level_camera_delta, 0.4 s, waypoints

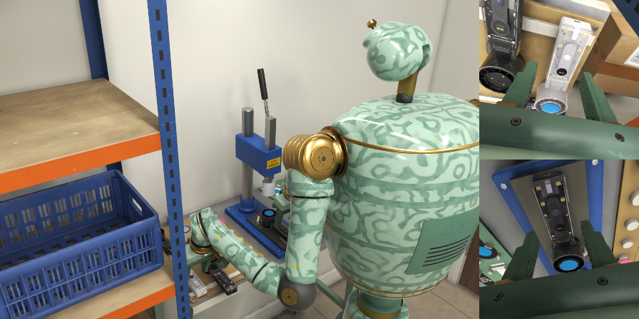R 145 860 1193, -15 97 21, -83 -1 -56, 52. L -131 885 981, -19 96 21, -81 -3 -58, 52. Base. Camera 930, 0 47 88, 100 0 0

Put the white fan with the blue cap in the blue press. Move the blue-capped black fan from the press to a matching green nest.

R495547510500502500500 L494539510503502498500 B500500500
